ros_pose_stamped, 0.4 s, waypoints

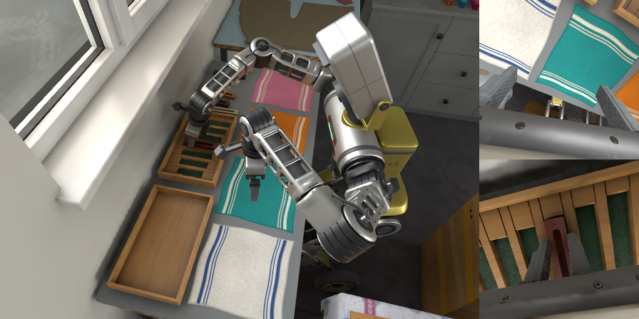R 574 -117 34, 25 -7 -96, -23 -97 1, 24. L 358 187 225, 0 0 -100, 0 -100 0, 110. Base. Camera 393 681 931, 0 -62 -78, -100 0 0
right_pose: {position: {x: 0.5744, y: -0.1175, z: 0.0344}, orientation: {x: 0.985, y: -0.113, z: 0.131, w: 0.018}}
right_gripper: {position: 0.0238}
left_pose: {position: {x: 0.3577, y: 0.1871, z: 0.2252}, orientation: {x: 1.000, y: 0.000, z: 0.000, w: 0.000}}
left_gripper: {position: 0.1100}
base: {forward: 0.0000, left: 0.0000, turn_left: 0.000}

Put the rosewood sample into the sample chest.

right_pose: {position: {x: 0.5744, y: -0.1175, z: 0.0304}, orientation: {x: 0.985, y: -0.114, z: 0.131, w: 0.014}}
right_gripper: {position: 0.0000}
left_pose: {position: {x: 0.3573, y: 0.1865, z: 0.2256}, orientation: {x: 1.000, y: 0.000, z: 0.000, w: 0.000}}
base: {forward: -0.0002, left: 0.0000, turn_left: 0.000}
